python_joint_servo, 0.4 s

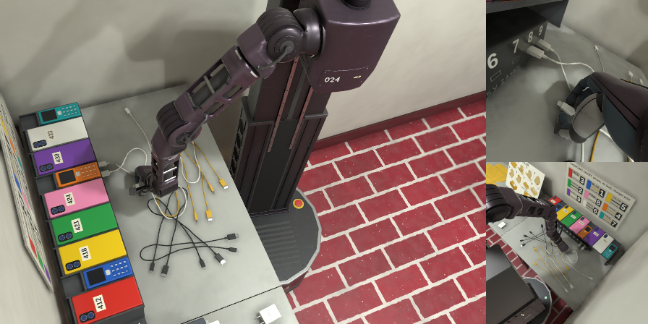R joints 17 51 -111 51 82 -39 -159, 38 -488 -2, 2 -26 -96, -100 -7 0, 9, tips 15 24 90, 15 56 92, 5 37 62, -9 34 55, -18 33 50. Torso joints 926. Base. Camera 841 -529 1450, -49 22 -84, 22 97 12
arm.servo_j([0.288, 0.887, -1.932, 0.884, 1.434, -0.688, -2.769])
arm.gripper.move(0.009)
arm.move_thumb(0.015, 0.024, 0.090)
arm.move_index(0.015, 0.056, 0.092)
arm.move_middle(0.005, 0.037, 0.062)
arm.move_ring(-0.009, 0.034, 0.055)
arm.move_little(-0.018, 0.033, 0.050)
torso.move(0.926)
base.move(0.000, 0.000, 0.000)

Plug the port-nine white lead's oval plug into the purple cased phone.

arm.servo_j([0.294, 0.890, -1.937, 0.908, 1.415, -0.691, -2.741])
arm.move_thumb(0.015, 0.024, 0.091)
arm.move_index(0.014, 0.054, 0.092)
arm.move_middle(0.005, 0.036, 0.062)
arm.move_little(-0.017, 0.033, 0.049)
